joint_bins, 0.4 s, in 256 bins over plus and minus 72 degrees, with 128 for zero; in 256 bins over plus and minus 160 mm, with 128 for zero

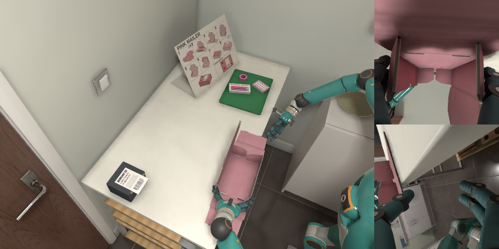R joints 58 89 -79 88 2 42 -123, 472 -343 765, 35 77 -53, -22 -49 -84, 70, tips 0 -44 146, 12 43 147, -12 43 147. L joints 59 53 -38 92 -74 57 32, 524 74 830, 5 -82 -57, 100 7 0, 126, tips 0 80 143, 12 -76 145, -12 -79 144. Torso joints 421. Base. Camera 487 572 1880, 28 -55 -78, -89 -45 0

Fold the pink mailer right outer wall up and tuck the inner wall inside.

129 124 128 126 126 127 129 94 128 137 128 128 119 128 128 118 128 128 128 128 128 128 128 128 253 128 127 129 128 129 129 128 128 129 128 128 128 128
